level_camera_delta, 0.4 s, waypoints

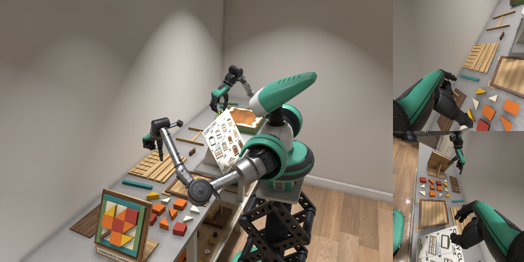R 126 669 1663, 1 100 0, -89 1 -46, 34, tips 15 22 124, 24 71 125, 6 71 125, -10 40 66, -21 39 59. L -193 765 1349, 0 100 0, 51 0 -86, 71, tips 15 12 123, 15 -105 124, 6 -44 74, -10 -40 66, -22 -39 60. Base. Camera 1089, 0 43 90, 100 0 0

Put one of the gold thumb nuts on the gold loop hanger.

R499605500500500500501t500500500m500499500r500500500l501500500 L499605500500500500499t501500500i500500500m500500500r500500499l500500500 B500500500
